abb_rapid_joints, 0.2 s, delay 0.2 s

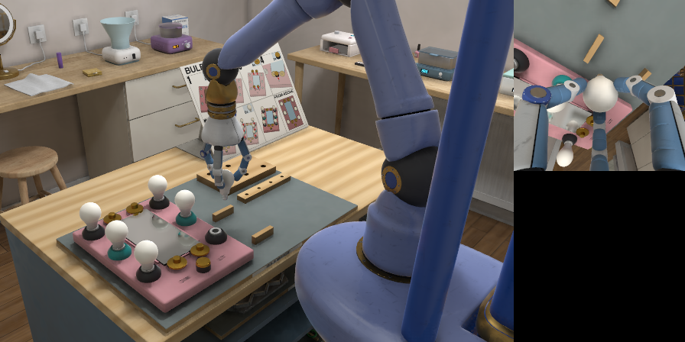R joints 19 27 32 110 -19 50 -161, 459 49 140, 0 -1 -100, -100 -7 0, 38, tips 0 -26 146, 24 15 146, -24 14 146. Torso joints 571. Base. Camera -315 753 696, 61 -64 -46, -72 -69 1
MoveAbsJ [19.3,27.1,32.4,109.9,-19.0,49.7,-161.0], vmax, fine, tool0;
g_MoveTo 38.5;
Set_thumb [0.0,-25.7,146.4];
Set_index [23.9,14.5,146.4];
Set_middle [-24.2,14.2,146.1];
Set_torso [571.1];
Set_base [0.0,0.0,0.0];

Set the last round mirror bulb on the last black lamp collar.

MoveAbsJ [16.0,24.7,38.7,116.5,-20.3,47.5,-167.5], vmax, fine, tool0;
g_MoveTo 23.7;
Set_thumb [0.0,-17.7,143.5];
Set_index [13.5,8.2,142.3];
Set_middle [-14.8,9.0,142.8];
Set_base [0.1,0.1,0.0];
